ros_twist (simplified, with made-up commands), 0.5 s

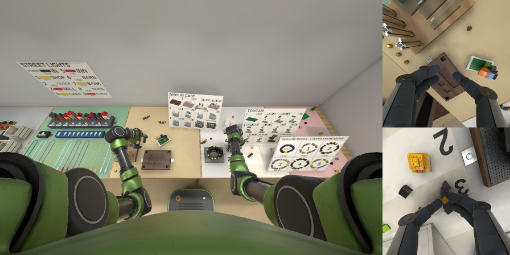R 483 -328 17, 2 3 -100, 33 94 4, 13, tips 0 -16 145, 12 13 147, -12 16 147. L 452 339 162, 0 1 -100, 73 -68 0, 24, tips 0 21 146, 12 -20 147, -12 -20 147. Base. Head 0 59. Camera 100 1 960, 51 0 -86, 0 -100 0

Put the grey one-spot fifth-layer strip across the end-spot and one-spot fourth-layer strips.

right_twist: {linear: {x: -0.001, y: 0.006, z: 0.079}, angular: {x: -0.01, y: 0.00, z: 0.16}}
right_gripper: {position: 0.000}
right_thumb: {thumb_x: 0.000, thumb_y: 0.000, thumb_z: 0.000}
right_index: {index_x: 0.000, index_y: 0.000, index_z: 0.000}
right_middle: {middle_x: 0.000, middle_y: 0.000, middle_z: 0.000}
left_twist: {linear: {x: 0.001, y: -0.001, z: 0.000}, angular: {x: 0.00, y: 0.00, z: 0.00}}
left_gripper: {position: 0.024}
left_thumb: {thumb_x: 0.000, thumb_y: 0.000, thumb_z: 0.000}
left_index: {index_x: 0.000, index_y: 0.000, index_z: 0.000}
left_middle: {middle_x: 0.000, middle_y: 0.000, middle_z: 0.000}
cmd_vel: {linear: {x: 0.000, y: 0.000}, angular: {z: 0.000}}
head: {pan: 0.00, tilt: 0.00}
